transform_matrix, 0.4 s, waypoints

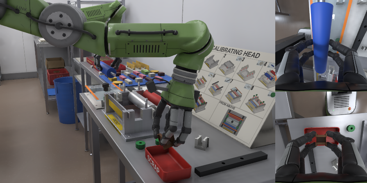R 414 -345 75, -26 2 -97, 7 100 0, 24, tips 18 -20 146, 18 21 146, -18 20 146, -18 -21 146. L 437 284 142, -21 1 -98, 98 0 -21, 36, tips 19 26 146, 18 -27 146, -18 -26 146, -18 26 146. Base. Camera 98 -925 381, 36 89 -27, 93 -38 0
right matrix: -0.964 0.065 -0.257 0.414 0.063 0.998 0.019 -0.345 0.258 0.003 -0.966 0.075; gripper: 0.024; thumb: 0.018 -0.020 0.146; index: 0.018 0.021 0.146; middle: -0.018 0.020 0.146; ring: -0.018 -0.021 0.146
left matrix: 0.005 0.978 -0.209 0.437 1.000 -0.004 0.006 0.284 0.005 -0.209 -0.978 0.142; gripper: 0.036; thumb: 0.019 0.026 0.146; index: 0.018 -0.027 0.146; middle: -0.018 -0.026 0.146; ring: -0.018 0.026 0.146
base: 0.000 0.000 0.000

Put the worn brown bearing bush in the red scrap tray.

right matrix: -0.962 0.066 -0.264 0.416 0.064 0.998 0.013 -0.342 0.264 -0.005 -0.964 0.029; gripper: 0.010; thumb: 0.018 -0.006 0.141; index: 0.018 0.002 0.139; middle: -0.018 0.001 0.139; ring: -0.018 -0.002 0.139
left matrix: 0.005 0.978 -0.209 0.438 1.000 -0.004 0.006 0.284 0.005 -0.209 -0.978 0.143; gripper: 0.021; thumb: 0.019 -0.010 0.128; index: 0.017 0.023 0.116; middle: -0.019 0.022 0.115; ring: -0.019 -0.021 0.117
